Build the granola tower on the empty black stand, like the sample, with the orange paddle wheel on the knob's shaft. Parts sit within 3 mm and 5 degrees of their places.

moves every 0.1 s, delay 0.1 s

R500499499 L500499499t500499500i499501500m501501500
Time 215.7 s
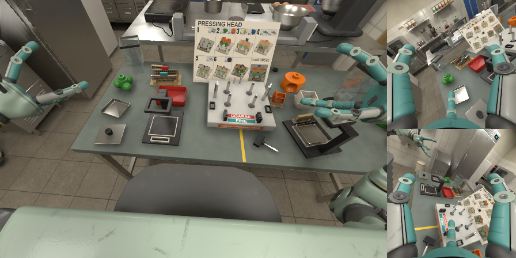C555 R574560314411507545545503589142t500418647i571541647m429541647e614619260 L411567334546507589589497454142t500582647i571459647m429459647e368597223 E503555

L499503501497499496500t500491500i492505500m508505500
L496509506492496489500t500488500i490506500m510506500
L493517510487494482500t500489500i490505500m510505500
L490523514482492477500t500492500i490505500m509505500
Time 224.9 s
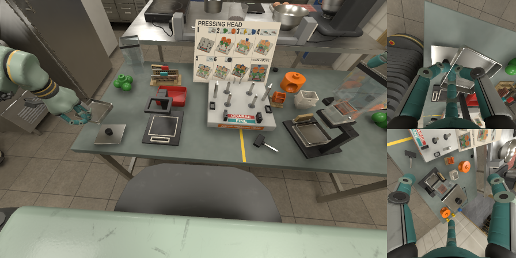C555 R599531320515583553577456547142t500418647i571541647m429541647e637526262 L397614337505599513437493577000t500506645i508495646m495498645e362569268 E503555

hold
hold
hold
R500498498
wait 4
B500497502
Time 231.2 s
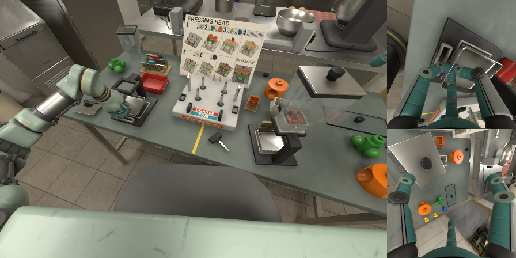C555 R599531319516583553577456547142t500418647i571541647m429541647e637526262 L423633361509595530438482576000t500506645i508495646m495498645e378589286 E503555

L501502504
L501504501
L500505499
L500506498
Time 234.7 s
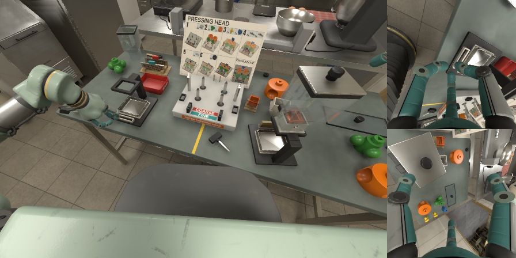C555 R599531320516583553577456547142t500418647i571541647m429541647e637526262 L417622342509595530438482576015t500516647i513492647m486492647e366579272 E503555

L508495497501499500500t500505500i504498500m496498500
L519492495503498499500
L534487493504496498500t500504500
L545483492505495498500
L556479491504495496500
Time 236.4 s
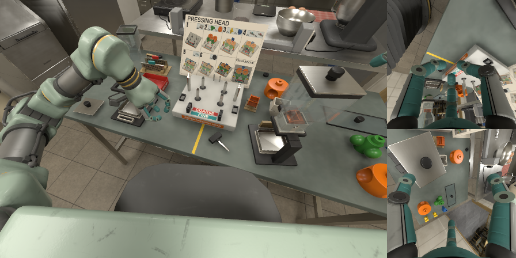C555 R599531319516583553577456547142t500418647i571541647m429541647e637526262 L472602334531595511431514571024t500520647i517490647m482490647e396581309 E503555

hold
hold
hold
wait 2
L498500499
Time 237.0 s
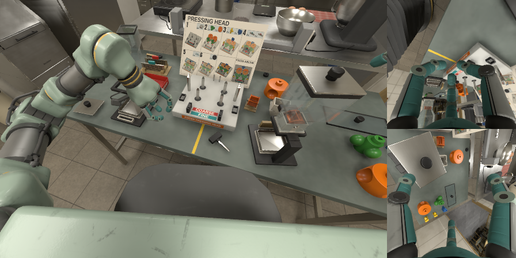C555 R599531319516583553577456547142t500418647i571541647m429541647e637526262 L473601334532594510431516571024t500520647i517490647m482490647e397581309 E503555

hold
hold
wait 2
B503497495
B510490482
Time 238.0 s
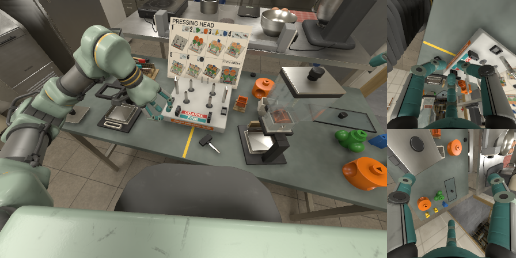C555 R600530320516583553576455546142t500418647i571541647m429541647e639526264 L474602335532594511431516571024t500520647i517490647m482490647e400581311 E503555

B531466443
B523475458
B512487477
hold
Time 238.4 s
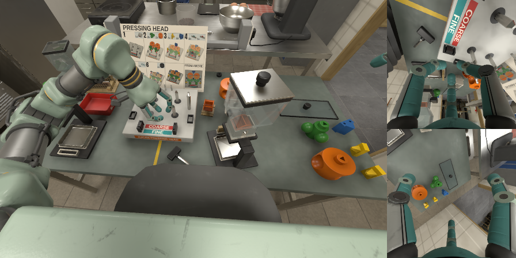C555 R599532319515584553577457547142t500418647i571541647m429541647e635526259 L473602333531595510431515571024t500520647i517490647m482490647e395581307 E503555

L493499497500500499500
hold
hold
hold
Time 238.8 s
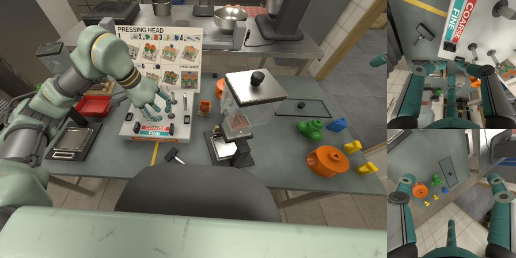C555 R598530319516583553576455547142t500418647i571541647m429541647e638525263 L473601334532594510431516571024t500520647i517490647m482490647e397581309 E503555

hold
hold
L498498498
hold
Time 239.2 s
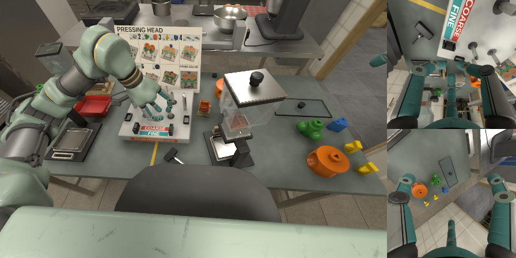C555 R599531319515583553577456547142t500418647i571541647m429541647e636526261 L473602334532594510431516571024t500520647i517490647m482490647e396581309 E503555

hold
hold
hold
hold
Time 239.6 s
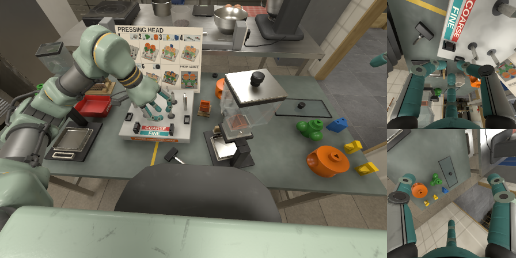C555 R599531319516583553577456547142t500418647i571541647m429541647e637526262 L473601334532594510431516571024t500520647i517490647m482490647e397581309 E503555

L509498503503498500500
L519497509507495500500
L534496517511492500500e527493519
L546496523513490499500e534487524
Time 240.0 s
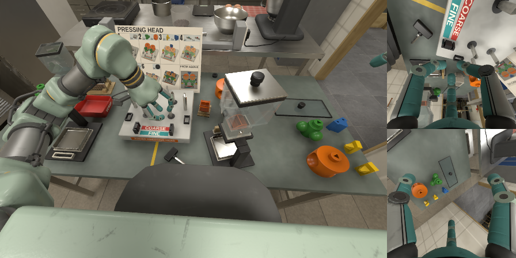C555 R599531319516583553577456547142t500418647i571541647m429541647e637526262 L475601335532594512430514570024t500520647i517490647m482490647e399581310 E503555

L557496529513490498500e540477528
L563496532512491497500e545472529
L567497535509492496500e547473527
L568497536505494494500e552482523
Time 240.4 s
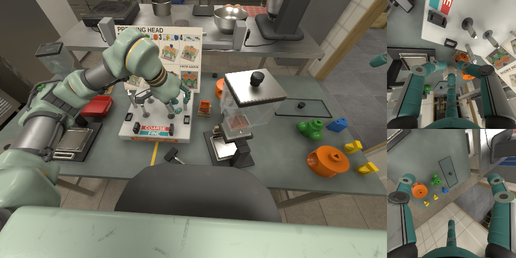C555 R599531319516583553577456547142t500418647i571541647m429541647e637526262 L491600344530591528423506564024t500520647i517490647m482490647e410575318 E503555

L568499538500497493500e557493519
L568501539496499491500
L567505539490502490500
L566509538486504489500
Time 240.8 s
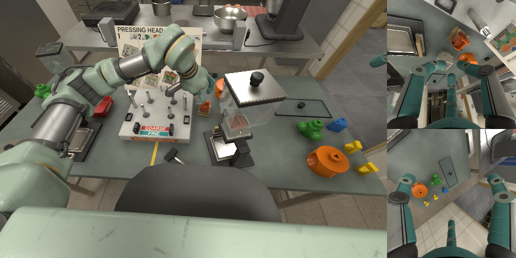C555 R599531319516583553577456547142t500418647i571541647m429541647e637526262 L513600356534588532421509560024t500520647i517490647m482490647e427571325 E503555

L560514535482506489500
L553520531481507489500
L543524526480507489500
L534526521481507490500
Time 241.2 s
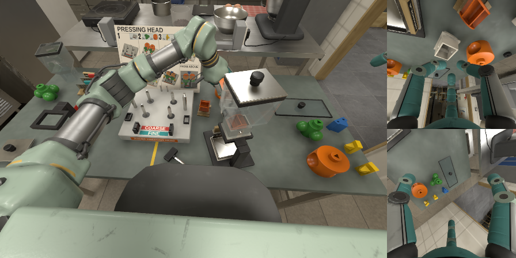C555 R599531319516583553577456547142t500418647i571541647m429541647e636526261 L533604367545588515426528561024t500520647i517490647m482490647e447573327 E503555

L525526515484506491500
L516525509490504494500
L509521504
hold
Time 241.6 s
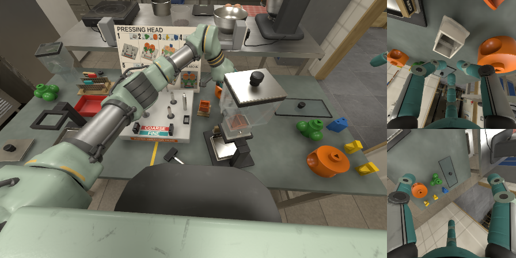C555 R599531319516583553577456547142t500418647i571541647m429541647e636526261 L543612373553585495433546559024t500520647i517490647m482490647e462573325 E503555

L501506499
L499501499500500500500
hold
hold
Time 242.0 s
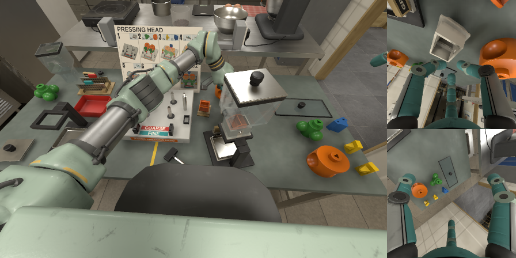C555 R599531319516583553577456547142t500418647i571541647m429541647e636526262 L544616373554584494434547559024t500520647i517490647m482490647e465574324 E503555

hold
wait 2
L498498498
L498497497
hold
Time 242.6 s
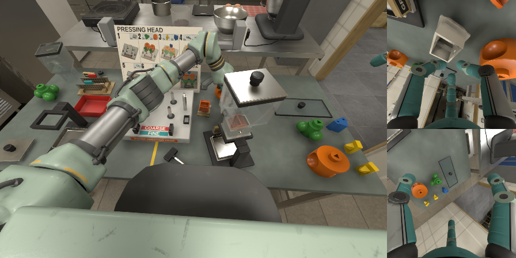C555 R599531319516583553577456547142t500418647i571541647m429541647e636526262 L544616373554584493434547559024t500520647i517490647m482490647e465574324 E503555

L498498498
hold
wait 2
L499505498
L499513498
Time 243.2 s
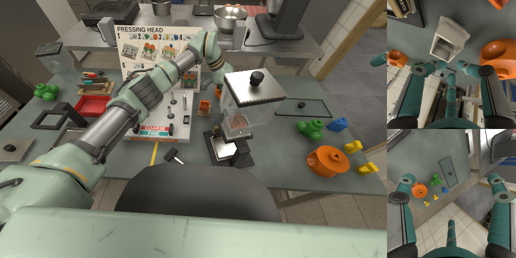C555 R599531319516583553577456547142t500418647i571541647m429541647e636526261 L544616373554584493434547559024t500520647i517490647m482490647e465574325 E503555

L499521498
L499525498500500499500
L498522498
L498518498
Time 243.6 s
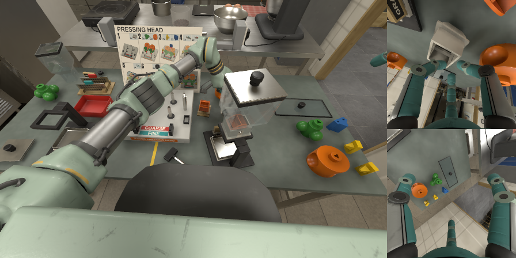C555 R599531319516583553577456547142t500418647i571541647m429541647e636526262 L544621373554584493434547558024t500520647i517490647m482490647e465577324 E503555

hold
L499504498
hold
hold
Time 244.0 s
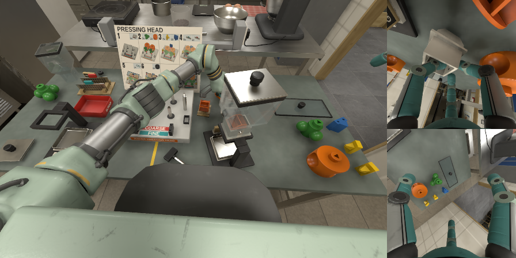C555 R599531319516583553577456547142t500418647i571541647m429541647e636526261 L544626373555584493434548559024t500520647i517490647m482490647e465580323 E503555

hold
Lt500495500i496502500m504502500
Lt500494500m505503500
Li495503500
Lt500494500i495503500m505503500
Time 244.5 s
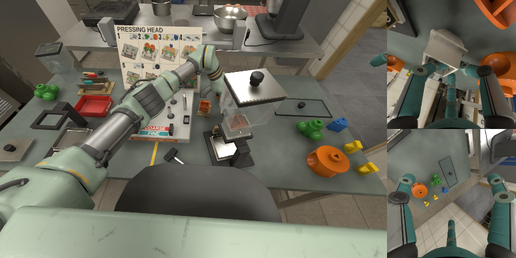C555 R599531319516583553577456547142t500418647i571541647m429541647e636526262 L544626373555584493434548559019t500517647i515491647m485491647e465580323 E503555

Lt500495500i495503500m505503500
Lt500494500i495503500m505503500
Lt500494500i495503500m505503500
Lt500494500i497502500m505503500
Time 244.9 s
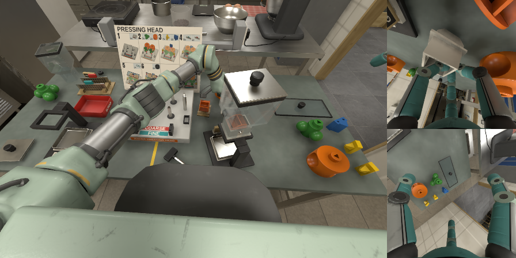C555 R599531319516583553577456547142t500418647i571541647m429541647e636526262 L544626373555584493434548559007t500511647i510494647m490494647e465580323 E503555

Lt500498499i498501499m504502499
Lt500491494i487508491m512506492
L498499499t500483488i477515482m521512483
Lt500477484i471517475m527515475
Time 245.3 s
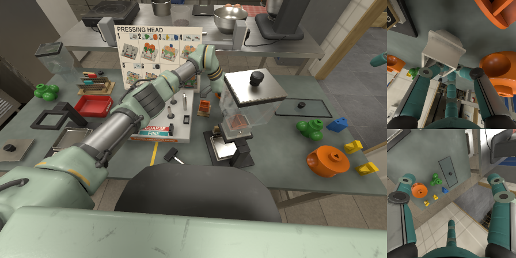C555 R599531319516583553577456547142t500418647i571541647m429541647e636526262 L544626373555584493434548559001t500508647i509495647m493497647e465580323 E503555

L498498498i472516477m526515477
L499492498t500479486m526514478
L499485498
L499474499
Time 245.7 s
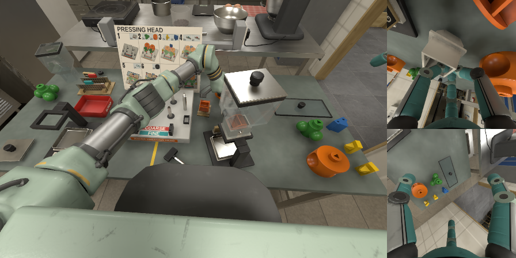C555 R599531319516583553577456547142t500418647i571541647m429541647e636526262 L543626373555584493434548558000t500506645i507496645m494498645e465580323 E503555

L499466499
L499464499
L498468498
L499477498
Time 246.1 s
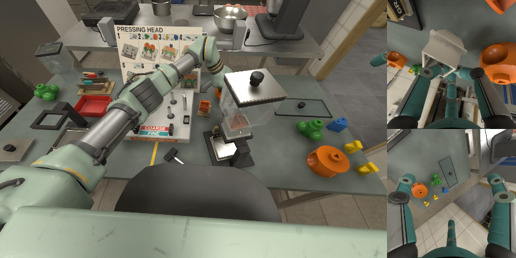C555 R599531319516583553577456547142t500418647i571541647m429541647e636526261 L544618373554584493434547559000t500506645i507496645m494497645e464576324 E503555

hold
hold
hold
hold
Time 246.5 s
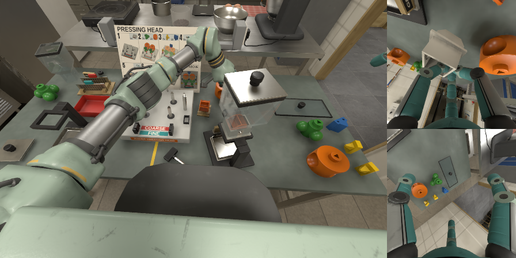C555 R599531319516583553577456547142t500418647i571541647m429541647e636526262 L544613373554584493434547559000t500506645i507496645m494497645e464573325 E503555

E502500
E519497
E547493
E575489
E588488
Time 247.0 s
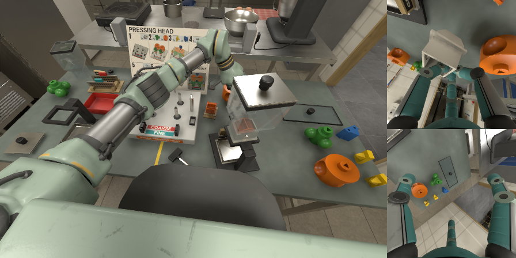C554 R606531310520583551581456539142t500418647i571541647m429541647e639526249 L557613368554584488440547564000t500506645i507496645m494497645e473573328 E509555

E577489
hold
Lt500481486i474515478m525513478
Li474514478
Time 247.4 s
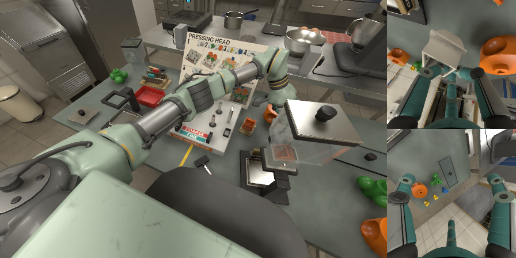C552 R625532275534583543589456514142t500418647i571541647m429541647e638527208 L594614346548584473461548579000t500506645i507496645m494497645e502574331 E526552

Lt500482486m524512478
Lm524512479
Lt500483487i475513479m524511479
hold
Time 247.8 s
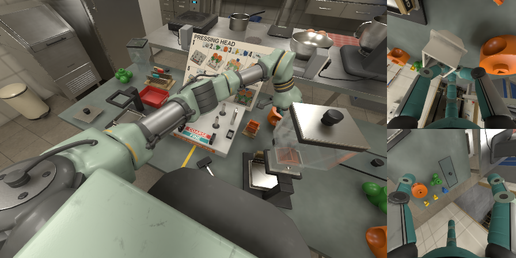C552 R626532273535583543589456513142t500418647i571541647m429541647e638527205 L596614344548584472463547580000t500506644i506497645m494498645e504574331 E527552

L497494499i475513479
L494485499t500482488m524512480
L486474498i474514479m525512480
L470467496t500481488e474497517
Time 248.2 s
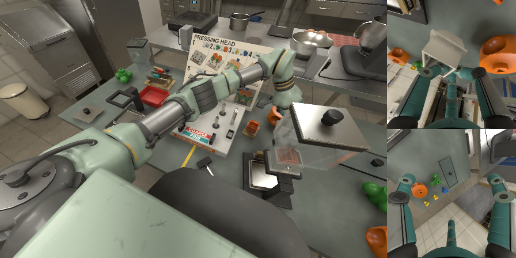C552 R626532273535583543589456513142t500418647i571541647m429541647e638527205 L596612344548584473463547580000t500506644i506497645m494498644e504573332 E527552

L453467495
L438473493499500500500m525513480
L429481492t500480488
L424488491498500501500
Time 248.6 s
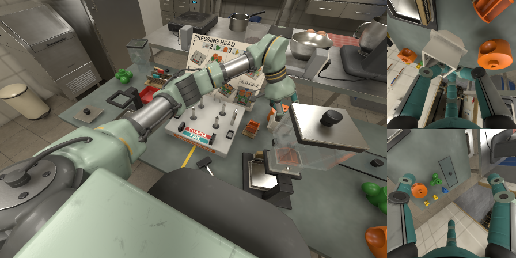C552 R626532273535583543589456513142t500418647i571541647m429541647e638527205 L582603343548584473463547580000t500506644i506497645m494498645e492574338 E527552

L423492491i474515479m526514479
L423494491
L423495491t500480487
L423495491
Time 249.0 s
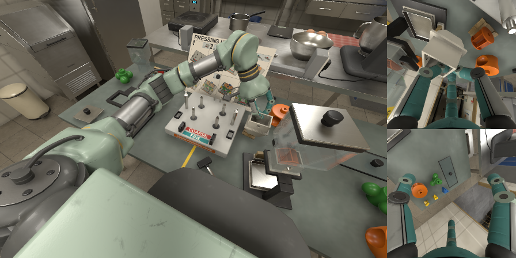C552 R626532273535583543589456513142t500418647i571541647m429541647e638527205 L559601340548583472462548579000t500506645i506496645m494497645e470578344 E527552

L422495491499500501500e432508500
L423495492e433507496
L423495493
L423494496
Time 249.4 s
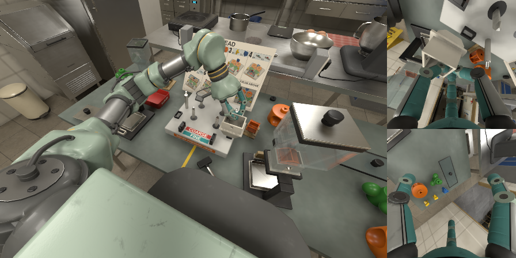C552 R626532273535583543589456513142t500418647i571541647m429541647e638527205 L536599338547584472461548579000t500505645i506496645m494497645e448581345 E527552

L423493499
L424492504499500501500
L425491509
L426490514498500501500
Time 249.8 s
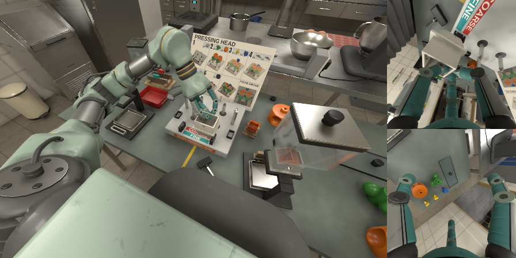C552 R626532273535583543589456513142t500418647i571541647m429541647e638527205 L512597338547584472461548579000t500505645i506496645m494497645e426580341 E527552

L427489519
L429488524
L431487528
L433486532
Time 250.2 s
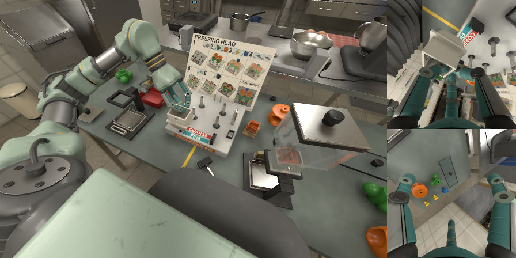C552 R626532273535583543589456513142t500418647i571541647m429541647e638527205 L489594344547583471461549578000t500505645i506496645m494497645e406574333 E527552

L434485534
L434486535
L434485535499500501500
L434486534
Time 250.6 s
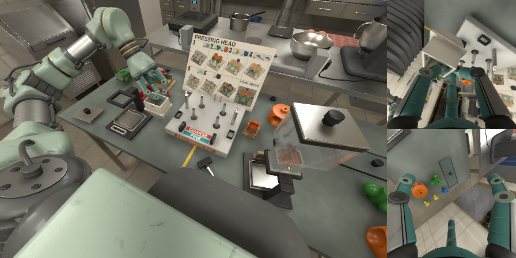C552 R626532273535583543589456513142t500418647i571541647m429541647e639527205 L469590355547583470461550578000t500505645i506496645m494497645e395566326 E527552

L435485534
L435485534
L436485534
L437486533
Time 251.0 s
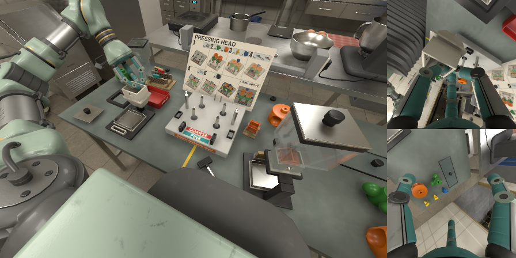C552 R626532273535583543589456513142t500418647i571541647m429541647e639527205 L448586366546583469461550577000t500505645i506496645m494497645e392560324 E527552

L442489531500500501500
L450496527
L461504521500500501500
L476513513
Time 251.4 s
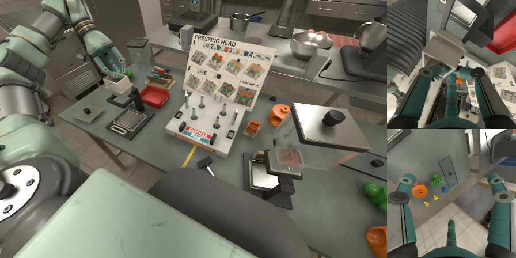C552 R626532273535583543589456513142t500418647i571541647m429541647e639527205 L430584376546583469460551577000t500505645i506496645m494497645e394553326 E527552

L487516506
hold
hold
hold
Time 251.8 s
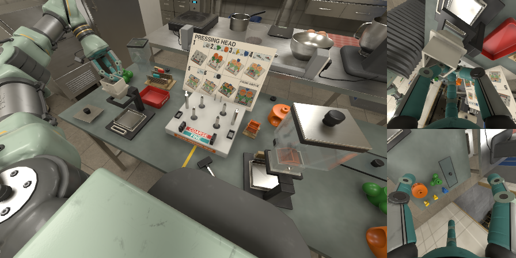C552 R626532273535583543589456513142t500418647i571541647m429541647e639527205 L425588379546583469460550577000t500505645i506496645m494497645e396552327 E527552

L501499498
hold
hold
hold
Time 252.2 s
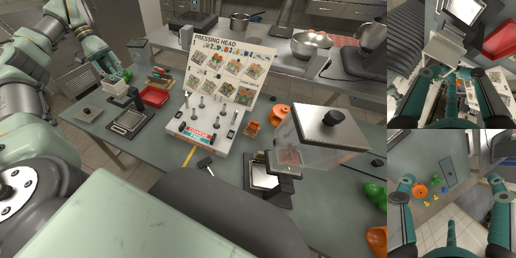C552 R626532273535583543589456513142t500418647i571541647m429541647e639527205 L425589379546583469460550577000t500505645i506496645m494497645e396552327 E527552

L502499498
L503501497499501501500
L504503497
L503504497
L502505498
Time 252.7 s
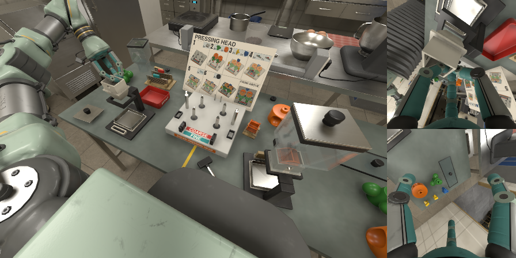C552 R626532273535583543589456513142t500418647i571541647m429541647e639527205 L426589379545583468460550577000t500505645i506496645m494497645e396553328 E527552

L501506498
L500506498
L500506499
L500506499
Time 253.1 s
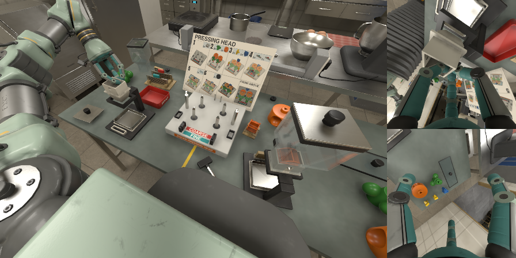C552 R626532273535583543589456513142t500418647i571541647m429541647e639527205 L426591378545584468460551577000t500505645i506496645m494497645e396554328 E527552

L500506499
L501506498
L500507498
L500507498
